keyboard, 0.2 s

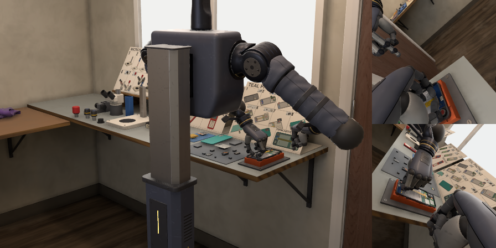R 423 558 1756, -13 95 29, -39 -32 86, 0, tips 21 44 80, 18 48 125, 6 43 74, -10 40 66, -22 39 60. L 283 622 1837, 4 100 -1, -71 4 70, 1, tips 18 -35 106, 19 -57 108, 6 -44 66, -10 -42 59, -22 -41 53. Base. Camera 1479, 0 25 97, 100 1 0

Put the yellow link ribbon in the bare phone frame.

L> f4 l1 x1
